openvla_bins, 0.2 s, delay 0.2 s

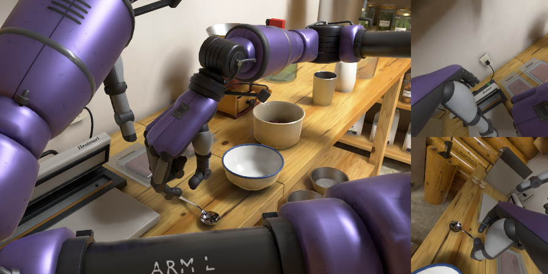R -51 132 918, 3 86 51, -78 34 -53, 9, tips 30 57 196, 31 107 198, 11 76 130, -18 71 116, -37 68 105. L -233 -41 809, 3 87 50, 77 30 -57, 168, tips 26 19 216, 37 -182 218, 7 -183 219, -22 -184 213, -49 -181 180. Camera 613, -3 -86 -50

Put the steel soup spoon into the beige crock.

128 130 131 128 128 128 14 128 128 128 128 128 128 128 128 128 128 128 128 128 128 128 128 128 128 128 128 128 255 128 128 128 128 128 128 128 128 128 128 128 128 128 128 128
